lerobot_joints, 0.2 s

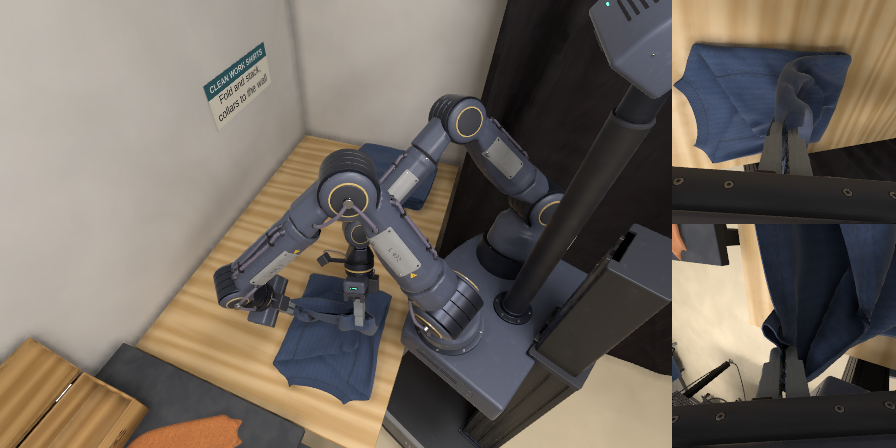R joints -51 61 13 86 14 43 21, 211 297 193, -38 38 -85, 41 -75 -52, 3. L joints -1 31 -57 99 29 71 -37, 357 396 194, -3 -43 -90, 45 -81 38, 4. Torso joints 580. Base. Camera -66 596 980, 51 -45 -74, -70 -71 -5
{"right_j1.pos": -51.2, "right_j2.pos": 61.3, "right_j3.pos": 13.3, "right_j4.pos": 85.9, "right_j5.pos": 13.5, "right_j6.pos": 42.6, "right_j7.pos": 20.7, "right_grip.pos": 3, "left_j1.pos": -1.5, "left_j2.pos": 31.0, "left_j3.pos": -56.5, "left_j4.pos": 99.1, "left_j5.pos": 29.4, "left_j6.pos": 71.0, "left_j7.pos": -37.2, "left_grip.pos": 3, "t1.pos": 580.3, "forward.pos": 0.0, "left.pos": 0.0, "turn_left.pos": 0.0}

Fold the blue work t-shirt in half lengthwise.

{"right_j1.pos": -51.7, "right_j2.pos": 65.8, "right_j3.pos": 14.2, "right_j4.pos": 83.0, "right_j5.pos": 13.7, "right_j6.pos": 41.8, "right_j7.pos": 19.8, "right_grip.pos": 0, "left_j1.pos": 4.6, "left_j2.pos": 34.0, "left_j3.pos": -54.3, "left_j4.pos": 97.3, "left_j5.pos": 31.0, "left_j6.pos": 71.5, "left_j7.pos": -41.8, "left_grip.pos": 0, "t1.pos": 580.3, "forward.pos": 0.0, "left.pos": 0.0, "turn_left.pos": 0.0}
